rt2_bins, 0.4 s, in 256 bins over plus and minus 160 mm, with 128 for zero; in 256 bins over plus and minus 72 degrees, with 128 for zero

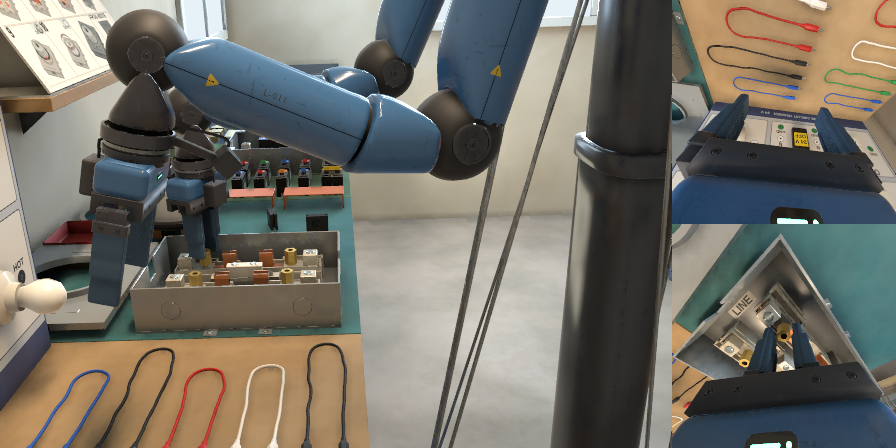R 521 -74 75, 0 0 -100, -50 -87 0, 25. L 526 305 203, 24 5 -97, -1 100 5, 94. Base. Camera 303 926 475, 0 -94 -35, -100 1 -3

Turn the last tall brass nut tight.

0 128 128 128 128 128 128 255 128 128 128 128 128 128 0 128 128 128
